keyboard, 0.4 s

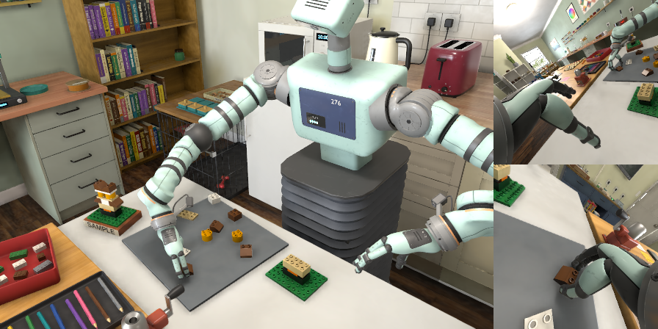R -195 710 764, 17 99 4, 23 0 -97, 40, tips 13 13 104, 18 66 105, 3 66 105. L 232 539 568, -35 91 20, 92 30 26, 81, tips 13 10 103, 18 -89 104, 3 -90 105. Base. Camera 739, -2 48 88, 100 5 0

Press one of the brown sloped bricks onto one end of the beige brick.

R> d1 f5 x13 thumb 0 6 0 index 0 -8 0 middle 0 -8 0
